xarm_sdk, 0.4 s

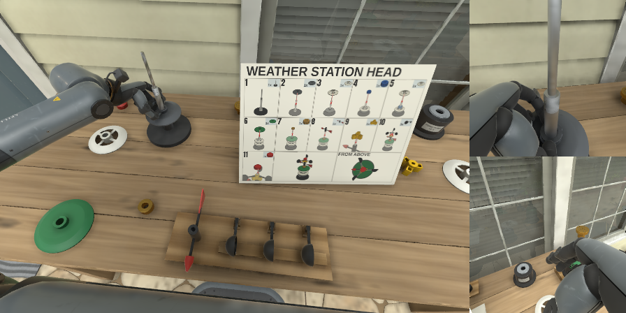R 397 -553 1123, 34 45 -82, 71 -70 -9, 96, tips 17 -13 122, 29 106 123, 6 107 125, -18 107 121. L 586 264 848, 1 -56 -83, -98 -17 10, 12, tips 18 -27 107, 26 -66 109, 6 -45 64, -14 -43 57. Base. Head 5 54. Camera 123 7 1292, 58 5 -81, 9 -100 0
right.set_servo_cartesian([396.8, -552.5, 1122.7, -173.7, -34.1, 41.8])
right.set_gripper_position(850)
right.move_thumb(16.9, -12.8, 121.9)
right.move_index(29.1, 106.0, 123.5)
right.move_middle(5.6, 107.1, 124.6)
right.move_ring(-18.0, 106.9, 121.1)
left.set_servo_cartesian([586.2, 264.4, 847.7, 173.1, -33.7, -76.3])
left.set_gripper_position(106)
left.move_thumb(17.9, -27.0, 107.1)
left.move_index(25.7, -65.9, 108.8)
left.move_middle(5.6, -45.0, 64.5)
left.move_ring(-13.5, -42.6, 57.1)
base.move(0.0, 0.0, 0.0)
head.move(5.1, 54.3)

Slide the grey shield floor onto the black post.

right.set_servo_cartesian([396.8, -552.8, 1122.7, -173.7, -34.1, 41.8])
right.move_thumb(16.8, -12.7, 121.9)
right.move_index(29.1, 105.9, 123.5)
right.move_middle(5.6, 107.0, 124.6)
right.move_ring(-18.0, 106.8, 121.1)
left.set_servo_cartesian([585.8, 264.5, 815.8, 173.3, -33.7, -76.3])
left.set_gripper_position(0)
left.move_thumb(18.9, -31.7, 105.9)
left.move_index(25.2, -61.1, 106.8)
left.move_middle(5.6, -45.0, 64.6)
left.move_ring(-13.4, -42.6, 56.7)
